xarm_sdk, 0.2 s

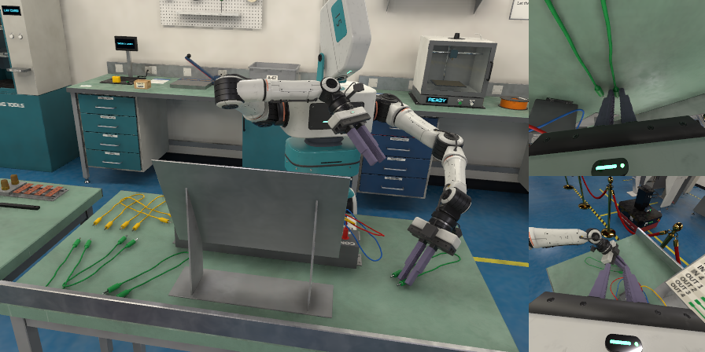R 477 -8 298, 68 37 -64, 48 -88 0, 30. L 670 24 17, 26 -62 -74, 92 39 0, 12. Base. Camera 1521 -591 725, -89 22 -39, 23 97 3
right.set_servo_cartesian([477.1, -7.9, 297.9, -179.9, -50.5, 28.4])
right.set_gripper_position(200)
left.set_servo_cartesian([669.8, 24.3, 17.0, -179.8, 42.6, 113.1])
left.set_gripper_position(83)
base.move(0.0, 0.0, 0.0)

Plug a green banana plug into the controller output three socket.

right.set_servo_cartesian([477.3, -7.9, 297.9, -179.9, -50.5, 28.4])
left.set_servo_cartesian([667.9, 22.2, 30.0, -179.6, 42.4, 113.3])
left.set_gripper_position(1)
